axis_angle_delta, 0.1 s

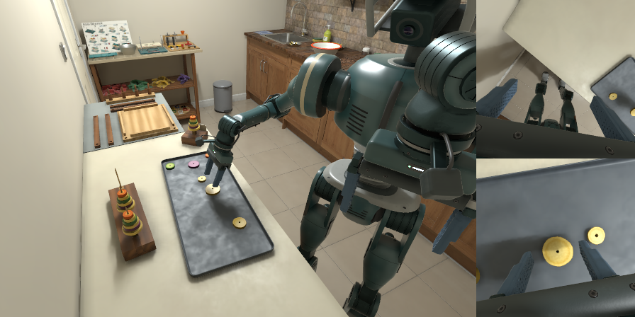R 253 -472 66, 33 -16 -93, -44 -90 0, 69. L 474 81 403, 0 0 -100, 0 -100 0, 110. Base. Camera 807 68 690, -65 -49 -57, -60 80 0

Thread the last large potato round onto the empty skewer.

right position: 0.1 0.1 -0.6; rotation: 0.21 -0.23 -0.95 0.1
left position: 0.0 0.0 0.0
base: 0.0 0.0 0.0
